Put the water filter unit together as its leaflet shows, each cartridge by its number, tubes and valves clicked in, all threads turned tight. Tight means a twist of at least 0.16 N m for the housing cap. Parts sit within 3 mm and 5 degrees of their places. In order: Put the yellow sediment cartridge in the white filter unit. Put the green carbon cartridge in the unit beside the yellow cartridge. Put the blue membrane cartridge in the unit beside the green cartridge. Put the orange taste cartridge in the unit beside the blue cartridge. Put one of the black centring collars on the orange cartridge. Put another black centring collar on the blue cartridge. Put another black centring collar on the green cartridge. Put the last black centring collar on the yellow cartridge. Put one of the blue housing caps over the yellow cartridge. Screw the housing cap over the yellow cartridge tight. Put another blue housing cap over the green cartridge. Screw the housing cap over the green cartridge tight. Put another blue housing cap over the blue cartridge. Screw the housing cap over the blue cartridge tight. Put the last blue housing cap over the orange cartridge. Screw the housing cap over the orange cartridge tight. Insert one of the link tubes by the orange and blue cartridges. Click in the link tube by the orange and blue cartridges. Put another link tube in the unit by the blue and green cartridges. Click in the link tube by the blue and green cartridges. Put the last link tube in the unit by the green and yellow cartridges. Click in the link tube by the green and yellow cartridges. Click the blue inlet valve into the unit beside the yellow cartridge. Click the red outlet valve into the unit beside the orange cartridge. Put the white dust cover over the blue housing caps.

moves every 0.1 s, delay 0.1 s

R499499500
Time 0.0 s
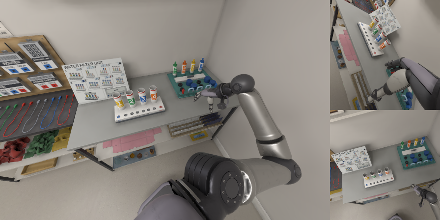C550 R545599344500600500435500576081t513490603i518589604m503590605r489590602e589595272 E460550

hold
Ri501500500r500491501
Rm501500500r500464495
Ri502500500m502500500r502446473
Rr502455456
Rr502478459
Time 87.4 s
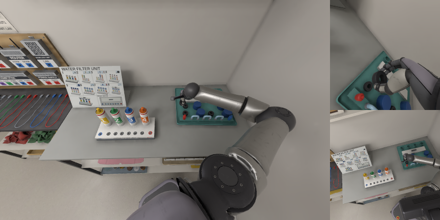C551 R522622367500600500498500600033t512516605i521561606m505562605r492536547e585571299 E469552

R440476482500490500500
R440477482500490500500
R440479482499490500500e466510528
R440479482500491500500e462512529
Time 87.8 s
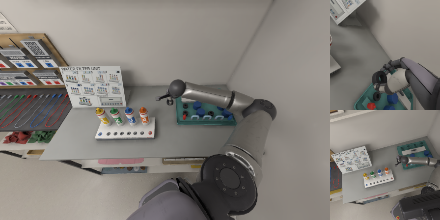C551 R501614361500600500486500599033t512516605i521561606m505562605r492536547e577571308 E469552

R439482481499491500500e457511529
R438484481500492500500e455507527
R440488481500493500500
R445493483500494501500
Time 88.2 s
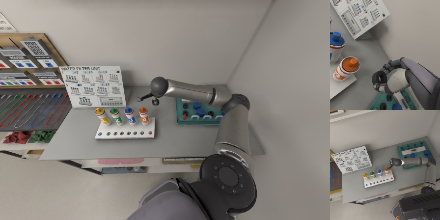C551 R481608355500600499476501597033t512516605i521561606m505562605r492536547e563575318 E469552

R455500486
R469506490
R481507493501499500500
hold
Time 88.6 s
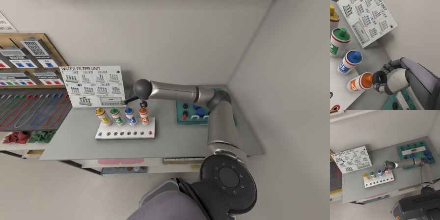C551 R466609350500600499472501596033t512516605i521561606m505562605r492536547e549576323 E469552

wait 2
R499500499
hold
Rt501509499i499496499
R500501498
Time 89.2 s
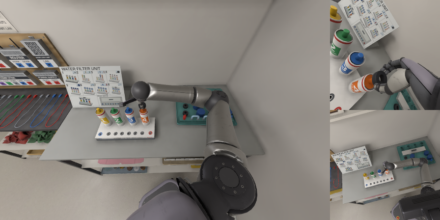C551 R465610350500600500471500596033t512516605i521561606m505562605r492536547e547576324 E469552

R499503497501500500500
R499505496502500499500
R499506496
R499506497
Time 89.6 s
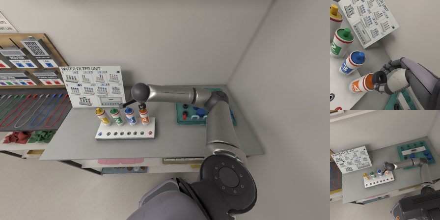C551 R465611349500600501471499596033t513516605i520561605m505562605r492536547e547576324 E469552

R499506498501500500500
R499506499
R500506499
R500506499
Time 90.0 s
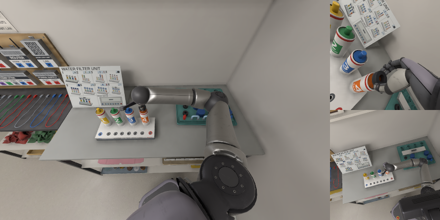C551 R465613349500600502471498596033t513516605i520561605m505562605r492536547e547577324 E469552

R500506499e500507499
R500506499e500506499
R499506499
R499506499
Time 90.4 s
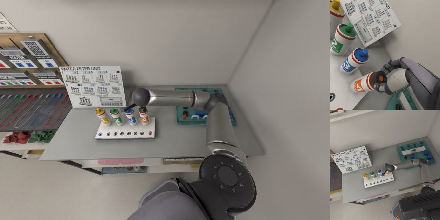C551 R465616349501600502471498596033t513516605i520561605m505562605r492536547e547579323 E469552

R499506499
R500506499
R500505499
hold
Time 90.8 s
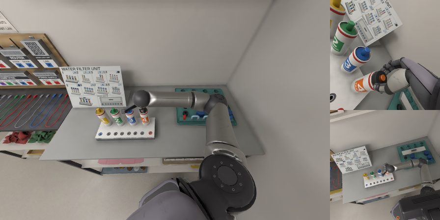C551 R465618349501600502471498596033t513516605i520561605m505562605r492536547e547580323 E469552

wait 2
R499501499t500505499i500498499m500497499
Rt500499500i500500501m500499500
Rt500498500i500502500m500502500
Rt500497500i500503500m500503500
Rt500497500i500504500m500504500
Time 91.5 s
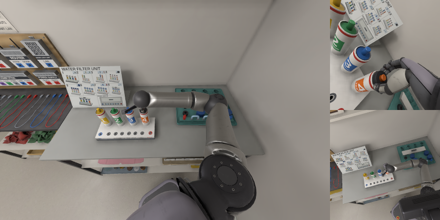C551 R465619349501600502471498596035t513514605i520562606m505563605r492536547e547580323 E469552

Rt500494500i500507500m500507500r500499502
R500499499m500505500r500499504
Rt500497500m500503500r500498505
Rr500499505
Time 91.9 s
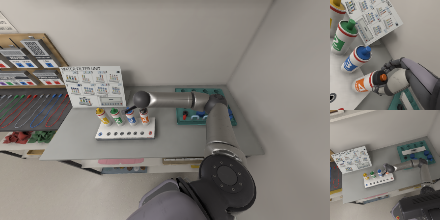C551 R465619349501600502471498596046t512510605i520568606m505569605r492535549e547580323 E469552

Rr500499504
R499494499r500500503
R499485499r500500502
R502479499
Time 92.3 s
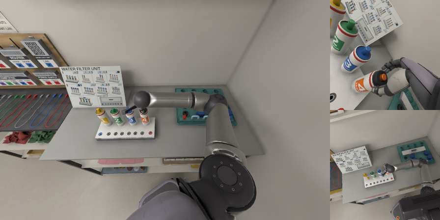C551 R465619349501600502471498596048t512509605i520569605m505570605r492534554e548580323 E469552

R506479500
R516484502500501500500
R529489505500504500500
R544496508500507500500e537497486
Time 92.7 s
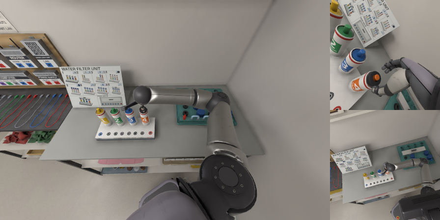C551 R467612349500600502471498596048t512509605i520569605m505570605r492534555e549577323 E469552

R556503509500509500500e547498479
R563510510500511500500e548499474
R565513511500513500500
R565516512499514499500
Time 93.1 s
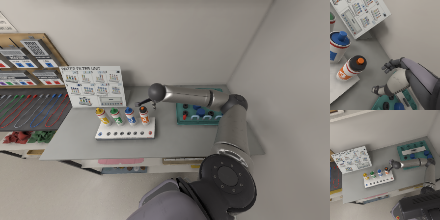C551 R484613353500600502481498598048t512509605i520569605m505570605r492534555e564576317 E469552

R565517512499515499500
R565518512499516500500
R565519511500517500500
R565520511500518500500
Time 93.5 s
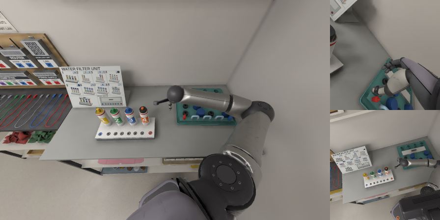C551 R507619357501600501498499600048t512509605i520569605m505570605r492534555e578573306 E469552

R565520512500518500500
R565520512500517500500
R565520512500517500500
R564520511500517500500
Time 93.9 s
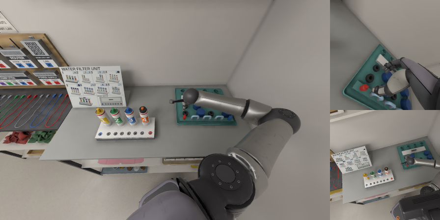C551 R530626362500600500519500598048t512509605i520569605m505570605r492534555e587570296 E469552

R564520512500517500500
R564521512500516500500
R564521512500515499500
R564523511500515499500e502496494
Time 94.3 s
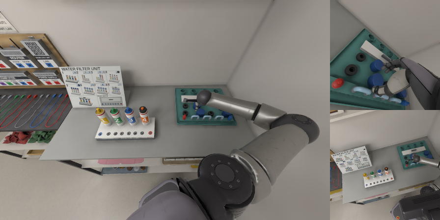C551 R552633366500600500538500592048t512509605i520569605m505570605r492534555e591568289 E469552

R563524511500514500500e500496499
R556528510500512500500
R545531509501509500500
R531531506501506499500
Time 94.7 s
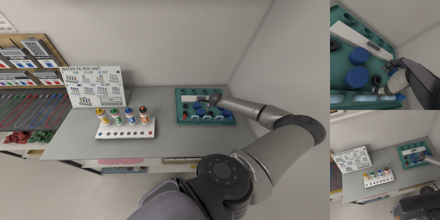C551 R574642371500600500553501585048t512509605i520569605m505570605r492534555e591567288 E469552

R518527503
R508519501500502500500
R502510500500501500500
hold
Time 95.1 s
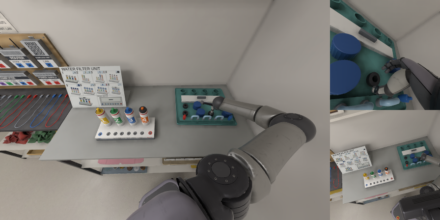C551 R582652372500600500558500582048t512509605i520569605m505570605r492534555e590569291 E469552

hold
hold
R498505501
R497511502
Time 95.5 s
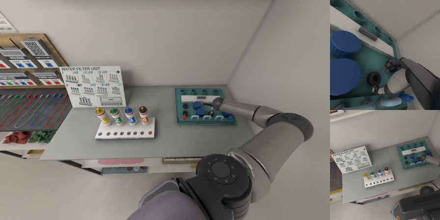C551 R582653372500600500558500581048t512509605i520569605m505570605r492534555e590569291 E469552

R497516502
R498516501
R499511500
hold
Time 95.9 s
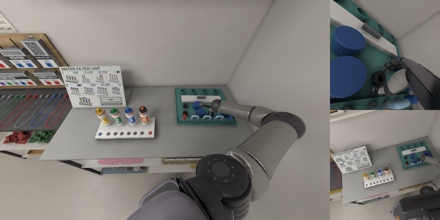C551 R582658373500600500558500581048t512509605i520569605m505570605r492534555e588571294 E469552

hold
Rt500503500i499496500m500496500
Rt500504500i499495500m500495500
Rm500495500
Rt500504500i500495500m500495500
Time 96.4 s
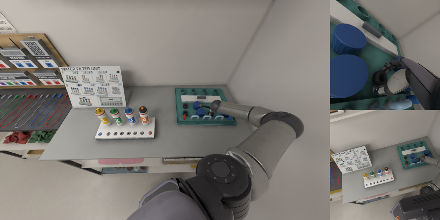C551 R582659373500600500558500581044t512510605i520567606m505567605r492534555e588572294 E469552

Rt500504500i500495500m500495500
Rt500504500i500495500m500495500
Rt500499500i500494500m500500499
Rt500502499i500499499m500499499
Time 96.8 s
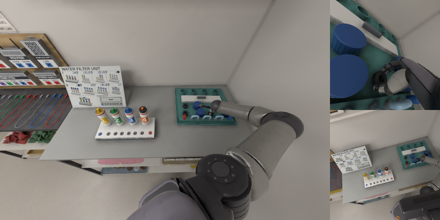C551 R582659373500600500558500581037t513513605i520561606m505563606r492534555e588572294 E469552

Rt500507499i500498499m500497499
Rt501513498i500497499m500494499r500500497
Rt501510499m500495500
Rm500496499
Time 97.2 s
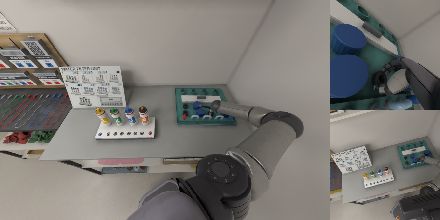C551 R582659373500600500558500581035t512514604i520561605m505562605r492534555e588572294 E469552

Rm500495499r500500498
Rr500500498
Rr500500498
Ri499495499r500500498
Rt501510498r500500498
R499494499r500501498
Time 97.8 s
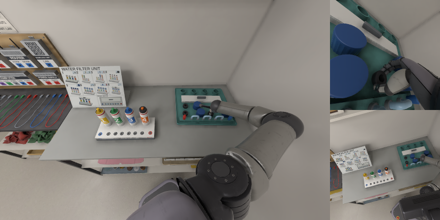C551 R582659373500600500558500581035t513514605i520560605m505562605r492534550e588572294 E469552

R498484499m500495498r500501498
R493472498500499500500
R484463497500497500500r500501499
R471459495500495500500t500511499r500501499
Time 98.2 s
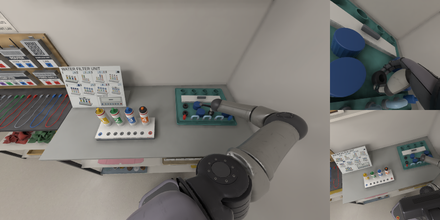C551 R581655373500600500558500581034t513514604i520560605m505562605r492535548e589570292 E469552

R458459492500493500500
R448461491500491500500t500512498i499494499m500494498
R442464490500489500500t501512498
R440467490500489500500
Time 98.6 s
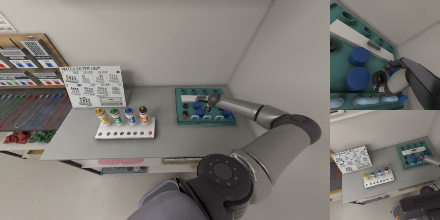C551 R569641371500600500552500586034t513514604i520560605m505562605r492536547e591568289 E469552

R438470489500488500500m500494499
R437471489500487500500
R437472489500486500500
R437474488500486500500
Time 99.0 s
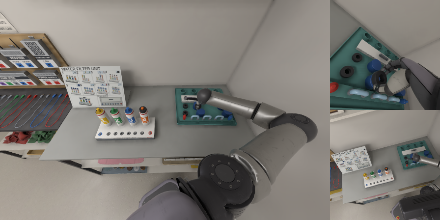C551 R548630367500600501539499592034t513514604i520560605m505562605r492536547e590568291 E469552

R437475488500486500500
R436475488499486500500
R436476489499485500500
R435476489500485500500e473508530
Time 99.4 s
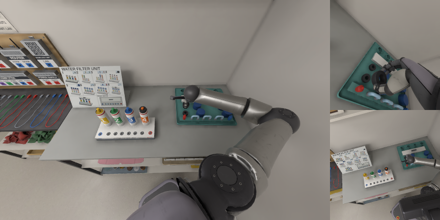C551 R527621363500600501523499597034t513514604i520560605m505562605r492536547e585571299 E469552

R435478488500485500500e471509530
R435479488500486500500e465509532
R434480488500486500500e461506532
R434481488500486500500e456505531
